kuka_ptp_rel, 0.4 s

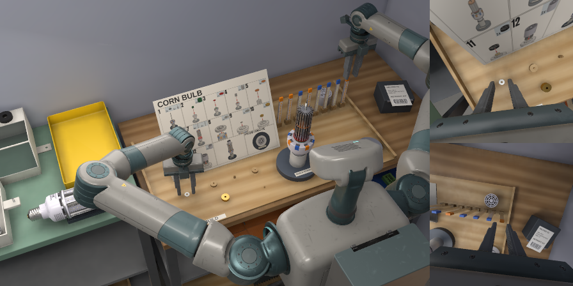R joints 111 50 -108 71 -77 93 -161, 684 -472 188, 0 -1 -100, -1 -100 1, 27. L joints 109 46 -120 117 94 -69 52, 533 247 36, 0 0 -100, -27 -96 0, 37. Torso joints 571. Base. Camera -465 514 1468, 61 -23 -76, -38 -93 -2

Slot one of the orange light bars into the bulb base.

R: PTP_REL {A1 -1.81, A2 0.34, A3 -0.13, A4 0.79, A5 -0.63, A6 -1.95, A7 0.42}
